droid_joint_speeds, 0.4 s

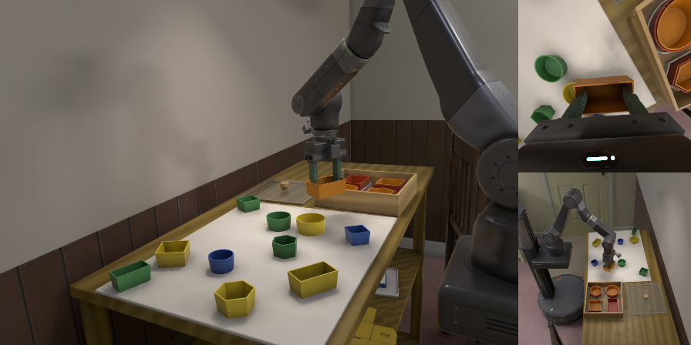R joints 17 41 87 0 52 9, 516 -207 939, 0 1 -100, -45 -89 -1, 67. Torso joints 481. Base. Camera 70 786 1243, 54 -81 -24, -84 -54 -6

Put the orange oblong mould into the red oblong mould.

[0.39, 0.23, -0.45, -0.02, 0.21, -0.72, 0.37, 0.000, 0.000, 0.000, 0.000]
